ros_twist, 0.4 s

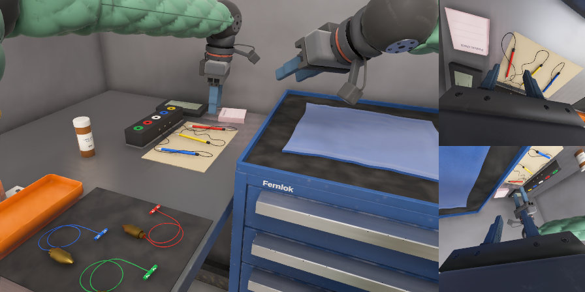R 711 -134 204, 81 23 -55, -17 97 16, 40. L 922 -44 73, 3 7 -100, -89 46 1, 50. Camera 201 173 347, 84 -27 -46, -30 -95 2

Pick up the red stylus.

right_twist: {linear: {x: -0.001, y: 0.000, z: 0.001}, angular: {x: 0.00, y: 0.00, z: 0.00}}
right_gripper: {position: 0.040}
left_twist: {linear: {x: 0.005, y: -0.002, z: -0.002}, angular: {x: 0.00, y: 0.00, z: 0.00}}
left_gripper: {position: 0.050}
